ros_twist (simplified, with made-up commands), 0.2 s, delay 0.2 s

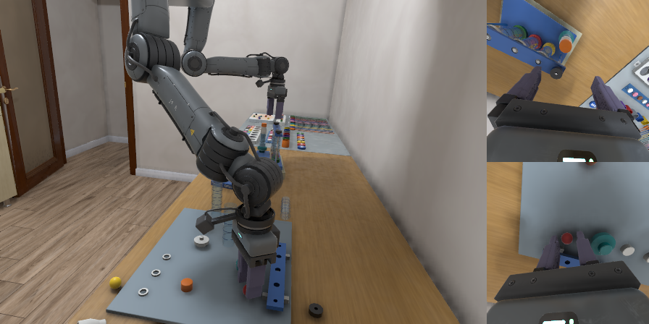R 336 -492 35, 0 0 -100, -50 86 0, 34. L 310 386 222, 0 0 -100, -42 91 0, 94. Base. Camera 375 -958 428, -13 94 -31, 99 16 6

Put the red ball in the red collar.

right_twist: {linear: {x: 0.000, y: 0.000, z: 0.000}, angular: {x: 0.00, y: 0.00, z: 0.00}}
right_gripper: {position: 0.034}
left_twist: {linear: {x: 0.000, y: 0.000, z: 0.000}, angular: {x: 0.00, y: 0.00, z: 0.00}}
left_gripper: {position: 0.094}
cmd_vel: {linear: {x: 0.000, y: 0.000}, angular: {z: 0.00}}
